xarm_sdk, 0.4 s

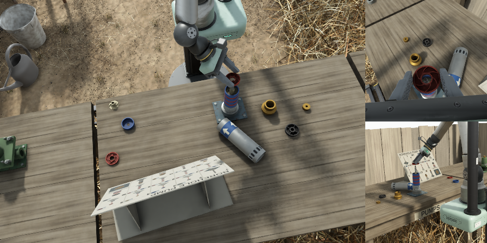R 520 31 242, 36 61 -71, 86 -51 0, 50. Base. Camera 1102 -170 1124, -45 1 -89, 17 98 -8
arm.set_servo_cartesian([519.9, 30.7, 242.4, 179.9, -44.8, 59.6])
arm.set_gripper_position(390)
base.move(0.0, 0.0, 0.0)

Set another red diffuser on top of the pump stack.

arm.set_servo_cartesian([519.8, 34.3, 241.4, 180.0, -44.9, 59.6])
arm.set_gripper_position(260)
base.move(0.0, 0.1, 0.0)
